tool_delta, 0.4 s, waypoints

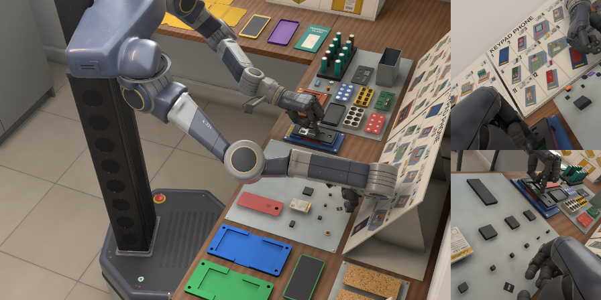R 232 1205 1051, -14 99 1, -2 -1 100, 6, tips 17 31 106, 18 62 107, 6 43 74, -10 40 67, -21 39 60. L 188 1196 1327, 55 78 -32, -67 63 39, 0, tips 21 -44 81, 17 -47 124, 6 -44 74, -10 -40 66, -22 -38 59. Base. Camera 1992, -4 69 72, 100 6 0

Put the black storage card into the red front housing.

R500500500500500500499t500500500i500500500m500500499r500500500l500499500 L501509510t500500500i499499501m500500500r500500501l500500500
